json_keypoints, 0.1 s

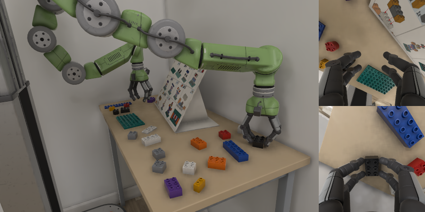R 634 -346 22, 0 1 -100, -57 82 1, 32, tips 18 -24 147, 18 24 147, -18 24 147, -18 -24 147. L 403 207 75, 0 1 -100, 57 -82 0, 50, tips 18 33 147, 18 -33 147, -18 -33 147, -18 33 147. Base. Camera 113 -812 363, 34 89 -31, 92 -38 -8
{"right": {"points": [634.0, -346.9, 141.8, 648.9, -367.2, 21.7, 619.3, -324.9, 21.9], "thumb": [18.4, -23.6, 146.6], "index": [18.4, 24.0, 146.6], "middle": [-18.4, 24.0, 146.6], "ring": [-18.4, -24.0, 146.6]}, "left": {"points": [402.5, 205.7, 195.2, 423.0, 178.0, 75.1, 383.3, 235.1, 75.3], "thumb": [18.4, 33.0, 146.6], "index": [18.4, -32.6, 146.6], "middle": [-18.4, -32.6, 146.6], "ring": [-18.4, 32.6, 146.6]}, "base": [0.0, 0.0, 0.000]}

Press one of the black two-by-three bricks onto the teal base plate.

{"right": {"points": [633.7, -346.9, 141.9, 646.2, -363.6, 21.8, 621.7, -328.6, 22.0], "thumb": [18.4, -18.6, 146.6], "index": [18.4, 19.0, 146.6], "middle": [-18.4, 19.0, 146.6], "ring": [-18.4, -19.0, 146.6]}, "left": {"points": [397.0, 210.0, 194.8, 421.9, 185.8, 74.7, 372.9, 236.1, 75.0], "thumb": [18.4, 33.3, 146.5], "index": [18.4, -33.0, 146.7], "middle": [-18.4, -33.0, 146.7], "ring": [-18.4, 33.0, 146.7]}, "base": [0.1, 0.0, 0.000]}
